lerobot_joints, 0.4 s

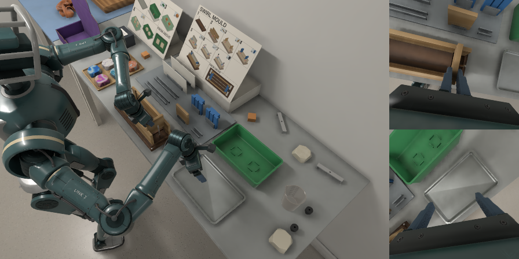R joints 72 54 -66 97 -114 87 48, 549 -300 138, 33 -5 -94, -14 -99 0, 98. L joints 96 8 -101 106 -107 89 120, 418 -15 120, 37 13 -92, 35 -94 1, 11. Torso joints 414. Base. Camera 355 -800 1087, 19 57 -80, 95 -31 1
{"right_j1.pos": 71.7, "right_j2.pos": 53.6, "right_j3.pos": -66.4, "right_j4.pos": 97.1, "right_j5.pos": -114.4, "right_j6.pos": 86.5, "right_j7.pos": 47.6, "right_grip.pos": 89, "left_j1.pos": 96.1, "left_j2.pos": 7.9, "left_j3.pos": -101.1, "left_j4.pos": 106.0, "left_j5.pos": -107.4, "left_j6.pos": 89.3, "left_j7.pos": 119.6, "left_grip.pos": 10, "t1.pos": 413.9, "forward.pos": 0.0, "left.pos": 0.0, "turn_left.pos": 0.0}

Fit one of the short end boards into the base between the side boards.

{"right_j1.pos": 71.7, "right_j2.pos": 53.6, "right_j3.pos": -66.4, "right_j4.pos": 97.1, "right_j5.pos": -114.4, "right_j6.pos": 86.5, "right_j7.pos": 47.6, "right_grip.pos": 89, "left_j1.pos": 92.5, "left_j2.pos": 7.1, "left_j3.pos": -104.4, "left_j4.pos": 104.9, "left_j5.pos": -111.7, "left_j6.pos": 86.9, "left_j7.pos": 121.0, "left_grip.pos": 0, "t1.pos": 414.0, "forward.pos": 0.0, "left.pos": 0.0, "turn_left.pos": 0.0}
